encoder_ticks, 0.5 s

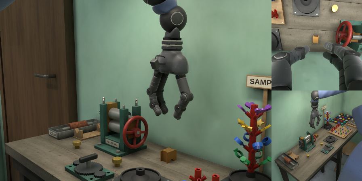R joints 132 29 -126 102 -68 34 57, 769 -173 979, -1 4 -100, -18 98 4, 39, tips 0 -32 177, 15 29 178, -15 30 178. Torso joints 500. Camera 226 -844 1172, 53 83 -15, 84 -54 -1
3554,2383,609,3206,1278,2433,2700,39,0,-32,177,15,29,178,-15,30,178,500

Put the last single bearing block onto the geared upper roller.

3493,2396,612,3231,1304,2359,2722,38,0,-32,177,15,29,178,-15,29,178,500
